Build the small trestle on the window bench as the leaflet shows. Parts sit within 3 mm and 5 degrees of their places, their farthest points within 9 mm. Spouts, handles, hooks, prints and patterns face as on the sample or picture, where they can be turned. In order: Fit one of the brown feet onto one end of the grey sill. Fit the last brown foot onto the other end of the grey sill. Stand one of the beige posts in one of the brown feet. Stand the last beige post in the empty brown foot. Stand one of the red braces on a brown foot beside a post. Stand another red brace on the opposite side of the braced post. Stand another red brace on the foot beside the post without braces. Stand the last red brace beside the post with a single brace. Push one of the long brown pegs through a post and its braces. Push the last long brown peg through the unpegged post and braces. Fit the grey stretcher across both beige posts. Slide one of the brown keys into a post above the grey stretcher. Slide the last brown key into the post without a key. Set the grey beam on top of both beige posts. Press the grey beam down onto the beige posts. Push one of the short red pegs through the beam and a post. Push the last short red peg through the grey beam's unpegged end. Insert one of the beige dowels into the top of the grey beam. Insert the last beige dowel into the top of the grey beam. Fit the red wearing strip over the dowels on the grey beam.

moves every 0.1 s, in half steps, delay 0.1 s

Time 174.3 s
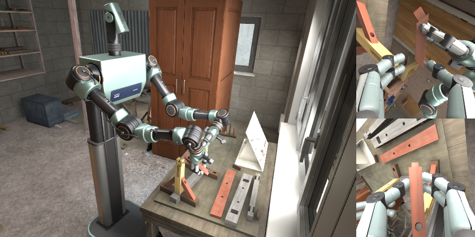C523 R532662473525590537438544435017t500484645i512517646m488518646e446616488 L531649498443554438502426433039t500529646i512473646m488473646e498628581

R501542506500506502500 L519498607512504473500
R499526504 L521500608512504473500
L521498608513502474500
L521498606513502474500
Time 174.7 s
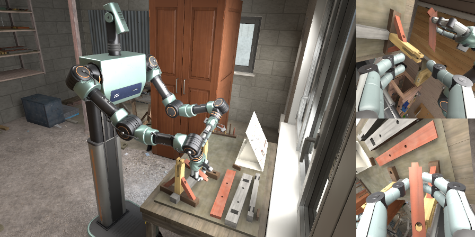C523 R532669473525590537435544438017t500484645i512517646m488518646e446616488 L537649521456570444487433427039t500529646i512473646m488473646e499633597

L516498597513504476500
L512498577510504481500
L509498555507502486500
L504498528
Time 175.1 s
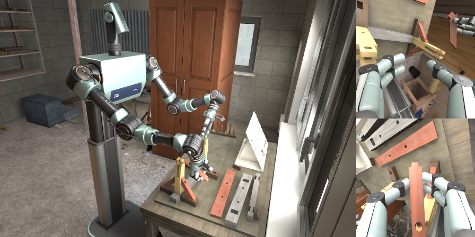C523 R532669474525590537435544438017t500484645i512517646m488518646e446616488 L541649540467581451476443422039t500529646i512473646m488473646e500633612

L500498508501500498500
hold
hold
hold
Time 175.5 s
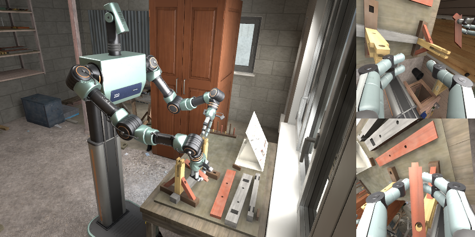C523 R532669473525590537435544438017t500484645i512517646m488518646e446616488 L541649543468582452474444421039t500529646i512473646m488473646e500633613

hold
B500503505
B501510518
B502519535
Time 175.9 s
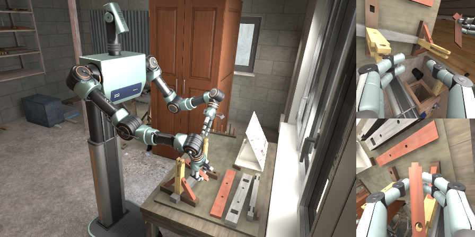C523 R535669477525589537437544437017t500484645i512517646m488518646e449616490 L542649546470582452476444421039t500529646i512473646m488473646e500633616

R502498508500500500500 B503527551
B503532558
R503496510t500528484i500475489m500476489 B503533560
B502528553
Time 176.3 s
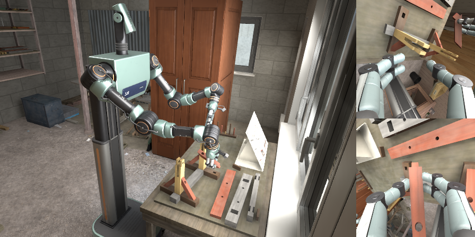C523 R558670511518589541448544427017t500484645i512517646m488518646e469616509 L554649580478582447490444418039t500529646i512473646m488473646e499633641

B501520540
B501510521
B503505511
B511507519
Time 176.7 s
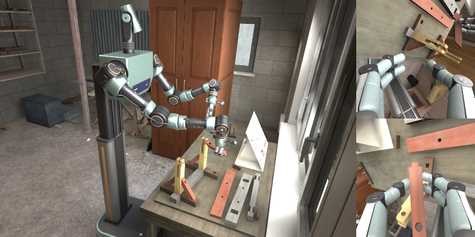C523 R565669528515590542454544423017t500484645i512517646m488518646e478616518 L555649597482582445496444417039t500529646i512473646m488473646e497633653

B522516536
B531523552
B535528560
B534528559
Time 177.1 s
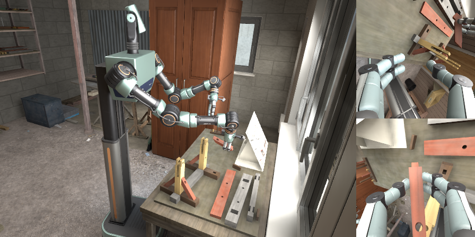C523 R586670553509589544465544417017t500484645i512517646m488518646e501615532 L567649620490582444508444417039t500529646i512473646m488473646e501632668

B529525552
B521517538
B510508519
hold
